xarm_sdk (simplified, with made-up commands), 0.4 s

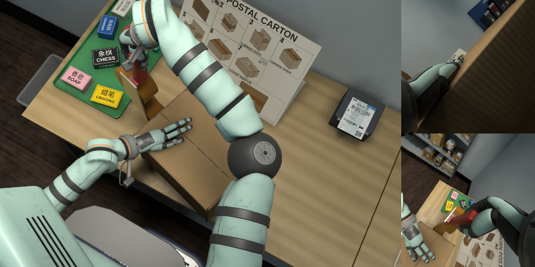R 435 160 434, -11 -19 -97, 31 93 -22, 18, tips 12 26 104, 20 56 107, 4 58 106. L 385 76 160, 39 -22 -90, -78 44 -44, 23, tips 41 -89 62, 23 -121 81, 4 -129 85. Base. Camera 90 -176 1245, 31 16 -94, 49 -87 1
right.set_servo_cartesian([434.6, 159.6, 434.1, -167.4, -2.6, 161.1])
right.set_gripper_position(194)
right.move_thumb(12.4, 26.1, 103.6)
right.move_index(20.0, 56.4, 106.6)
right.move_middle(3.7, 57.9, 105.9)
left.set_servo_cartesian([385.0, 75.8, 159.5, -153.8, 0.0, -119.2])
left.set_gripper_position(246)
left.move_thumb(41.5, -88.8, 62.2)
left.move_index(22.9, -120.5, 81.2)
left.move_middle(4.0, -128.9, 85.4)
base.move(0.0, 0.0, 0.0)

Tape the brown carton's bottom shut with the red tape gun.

right.set_servo_cartesian([426.2, 127.6, 459.7, -175.5, -2.6, 161.3])
right.set_gripper_position(27)
right.move_thumb(15.4, 48.1, 95.5)
right.move_index(17.0, 31.0, 96.6)
right.move_middle(4.1, 39.8, 98.9)
left.set_servo_cartesian([385.1, 77.9, 150.2, -156.1, 0.1, -119.1])
left.set_gripper_position(90)
left.move_thumb(39.7, -88.6, 63.2)
left.move_index(20.9, -113.5, 89.2)
left.move_middle(3.7, -116.0, 97.4)
base.move(-0.1, 0.0, 0.0)
